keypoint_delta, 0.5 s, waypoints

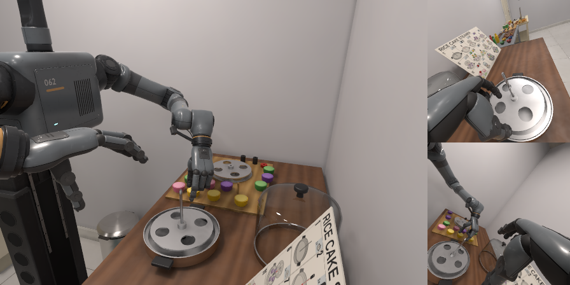R -183 213 391, 35 86 37, 60 -51 62, 96, tips 17 -13 122, 29 106 123, 6 107 125, -18 107 121. L -60 417 687, -22 97 -3, -32 -4 95, 38, tips 16 -9 123, 27 -84 125, 6 -43 74, -13 -41 66. Base. Camera 544, 0 35 94, 100 -1 0

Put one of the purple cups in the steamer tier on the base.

R500500501500499499500499499 L489518700518505500540502500t500501500i501501500m500500500r500500500 B500500500
